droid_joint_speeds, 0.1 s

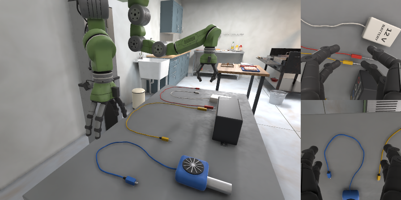R joints 47 -39 64 93 107 162 -30, 274 -405 107, 0 0 -100, 0 100 0, 126, tips 18 -74 147, 18 74 147, -18 74 147, -18 -74 147. L joints -1 -6 74 46 119 149 -48, 528 190 155, 0 0 -100, 98 20 0, 54, tips 18 40 147, 18 -30 147, -18 -30 147, -18 30 147. Torso joints 811. Base. Camera 602 -767 378, -39 84 -37, 91 42 0

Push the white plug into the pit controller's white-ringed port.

[0.00, 0.01, -0.01, 0.00, 0.00, 0.00, 0.01, 0.00, 0.000, 0.000, 0.000, 0.000, 0.000, 0.000, 0.000, 0.000, 0.000, 0.000, 0.000, 0.000, 0.47, -0.30, -0.34, 0.62, 0.03, -0.03, 0.99, 0.71, 0.000, -0.048, 0.000, 0.000, -0.035, 0.000, 0.000, -0.035, 0.000, 0.000, 0.035, 0.000, 0.001, 0.000, 0.000, 0.00]
